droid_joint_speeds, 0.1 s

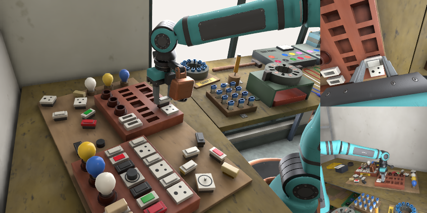R joints 29 -5 113 0 72 -137, 527 -260 83, 0 0 -100, -95 -31 0, 47. Base. Camera 747 477 568, -23 -80 -56, -97 26 3

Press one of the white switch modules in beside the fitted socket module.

[0.00, 0.01, 0.03, 0.00, -0.04, 0.00, 0.68, 0.000, 0.000, 0.00]
